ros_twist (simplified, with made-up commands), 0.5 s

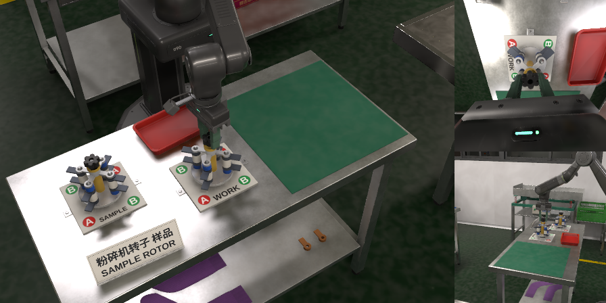R 628 -227 851, 0 0 -100, -100 -7 0, 33. Base. Camera 1450 -664 1802, -59 35 -73, 54 84 -3

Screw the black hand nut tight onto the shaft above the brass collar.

twist: {linear: {x: 0.000, y: 0.000, z: -0.001}, angular: {x: 0.00, y: 0.01, z: -2.19}}
gripper: {position: 0.000}
cmd_vel: {linear: {x: 0.000, y: 0.000}, angular: {z: 0.000}}
